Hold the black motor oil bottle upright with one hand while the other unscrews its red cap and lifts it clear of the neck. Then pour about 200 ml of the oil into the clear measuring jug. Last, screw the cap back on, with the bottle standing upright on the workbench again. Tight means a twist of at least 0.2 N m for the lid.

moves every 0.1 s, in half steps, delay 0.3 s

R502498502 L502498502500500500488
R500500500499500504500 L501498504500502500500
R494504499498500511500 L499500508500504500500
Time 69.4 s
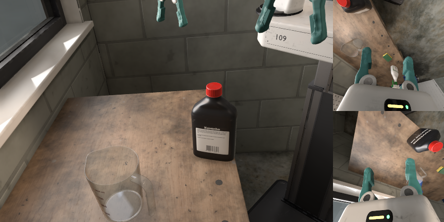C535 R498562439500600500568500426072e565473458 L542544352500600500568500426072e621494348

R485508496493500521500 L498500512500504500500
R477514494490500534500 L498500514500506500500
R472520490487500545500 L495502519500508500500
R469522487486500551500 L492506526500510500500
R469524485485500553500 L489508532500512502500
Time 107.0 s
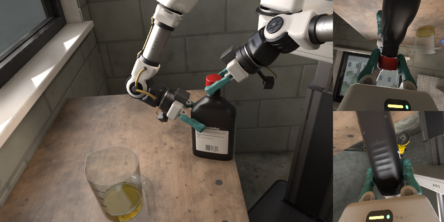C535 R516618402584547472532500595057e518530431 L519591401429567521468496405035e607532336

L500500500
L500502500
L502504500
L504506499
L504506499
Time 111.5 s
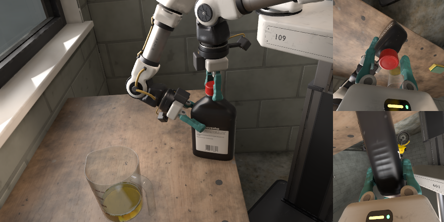C535 R516618402584547472532500595057e518530431 L521595400500600500524500403057e584522358

L504498499500396502500
L502498500500396502500
L502498500500396500500
L504498499502396500500
L504498501500396502500
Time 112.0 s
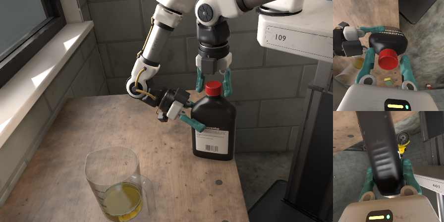C535 R516618402584547472532500595057e518530431 L521595400500600500593500463057e584518360

L504498501500396502500
L504498499500396500500
L504498499502396500500
L502498500500396500500e499480520
L502498500500396500500
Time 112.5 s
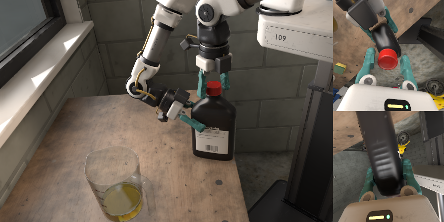C535 R516618402584547472532500595057e518530431 L521595400500600500583500555057e584514363

L502496500500396500500
L504498499500396500500
L504498501500396500500
L504498499500396500500
L504498499500396500500
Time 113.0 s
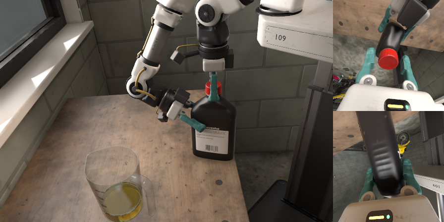C535 R516618402584547472532500595057e518530431 L521595400500600500503500600057e584509368

L502498500500396500500
L504498501500396500500
L504498499500396500500
L504498499500400500500
L502498500500404500500
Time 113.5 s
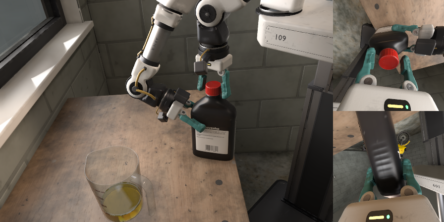C535 R516618402584547472532500595057e518530431 L521595400500600500420500559057e584505373

L502498502500422500500
L504498501500446500500e499500504
L504496499500470500500
hold
hold
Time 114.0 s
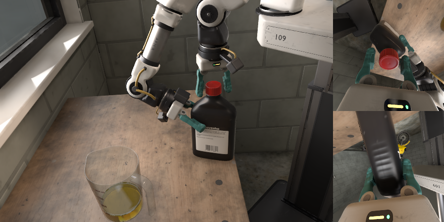C535 R516618402584547472532500595057e518530431 L521595400500600500402500481057e584502378

hold
L502498500500500500460
L502498500500500500460
L504498499500500500460
hold
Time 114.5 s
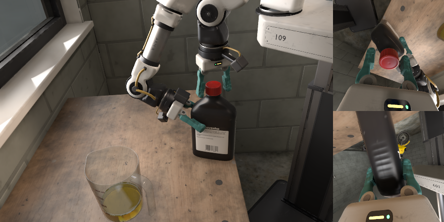C535 R516618402584547472532500595057e518530431 L521595400500600500404500472057e584502377

L504498499500500502462
hold
L504500501
L502502502
L502506500
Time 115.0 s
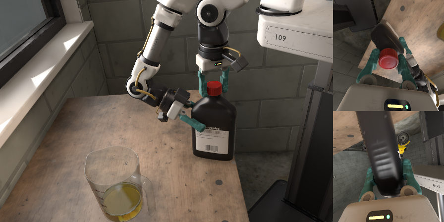C535 R516618402584547472532500595057e518529431 L521595400500600500404500472037e584502377

L502508500500500500500
L504510499500512500500
L504510499500534502500
L504510499500560502500
L504510499500586500500
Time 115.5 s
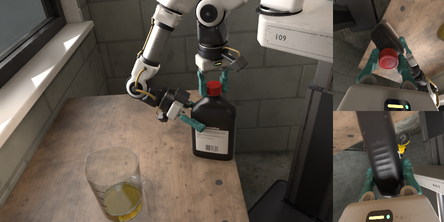C535 R516618402584547472532500595057e518530431 L521595400500600500404500473037e584502378

L504510499500600502500
L504508499500604502500
L504508499500606502500
L502508500500608502500
L502508500500608502500
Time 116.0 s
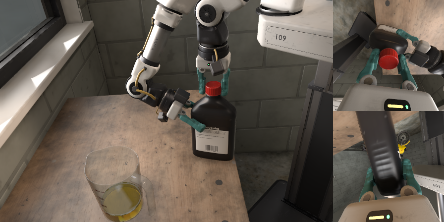C535 R516618402584547471532500595057e518530431 L521595400500600500408500540037e584505374

L504508501500606502500
L504506501502606502500
L502506502502606500500
L502506502502606500500
L504506501502606500500
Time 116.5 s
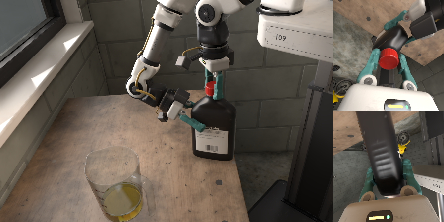C535 R516618402584547471532500595057e518530431 L521596400500600499482501598037e584509368

L504506501502608500500
L504506501502608500500
L504504501502608500500
L504504501502608500500
L504504501500608500500
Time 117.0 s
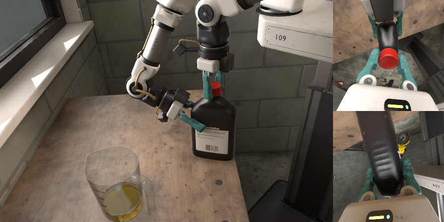C535 R516618402584547471532500595057e518530431 L521596400500600499571501571037e584514364

L504504501500606500500
L504504501500606498500
L504504501500608498500
L504504501500608498500
L504502499500606500500
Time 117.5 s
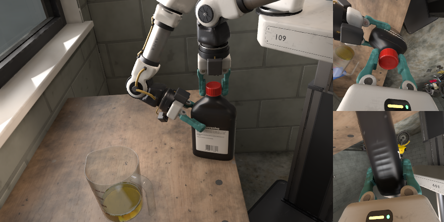C535 R516618402584547471532501595057e518530431 L521596400499600500598501482037e584518360

L504502499500598500500
L504502501500586500500
L504502501500568500500
L504502501500552500500
L504502501500534500500
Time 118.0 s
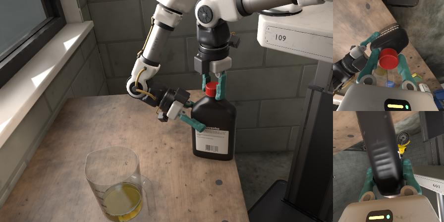C535 R516618402584547471532500595057e518529431 L521596400499600500544500410037e584523358

hold
L504502501500512500500
hold
hold
R504498499500494500515 L504500501500508500518
